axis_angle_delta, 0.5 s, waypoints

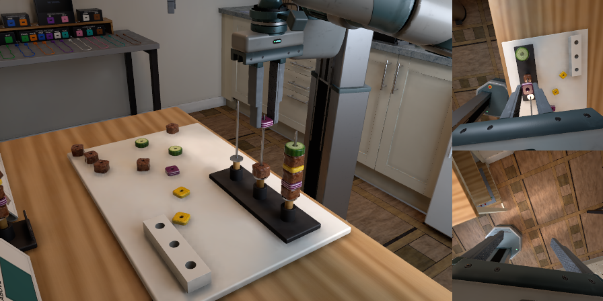R 449 -368 294, 0 0 -100, -14 -99 0, 128. L 366 606 209, -1 0 -100, 94 35 -1, 30. Base. Camera 591 1272 496, -20 -87 -46, -98 21 1

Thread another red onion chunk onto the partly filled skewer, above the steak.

right position: 0.0 0.0 0.0
left position: 0.0 0.0 -8.9; rotation: -0.13 -0.99 -0.04 0.1; gripper: 2.9
base: 0.0 0.0 0.0
